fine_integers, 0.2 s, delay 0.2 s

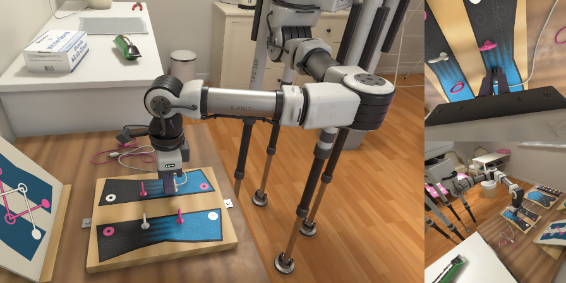R 710 3 37, 1 0 -100, -59 -81 0, 10. Base. Camera 1027 369 505, -64 -50 -58, -65 76 6
71001,308,3692,-29834,9757,-92,1044,0,0,0

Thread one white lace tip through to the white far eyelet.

72332,99,4068,-29849,9738,-116,114,12,-8,-1
